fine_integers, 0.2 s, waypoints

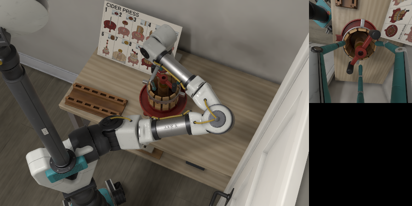R 234 -517 248, 1 -3 -100, 33 -94 3, 108, tips 0 -62 199, 52 30 200, -51 30 199. Base. Camera -562 -95 1595, 45 -21 -87, -43 -90 -1
23368,-51676,24796,30625,5245,45,10774,0,-6176,19944,5152,2979,19988,-5148,2988,19949,0,0,0

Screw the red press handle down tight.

23354,-51742,24730,30626,5247,40,13059,0,-7078,19944,5957,3477,19988,-5956,3487,19950,-12,-14,3
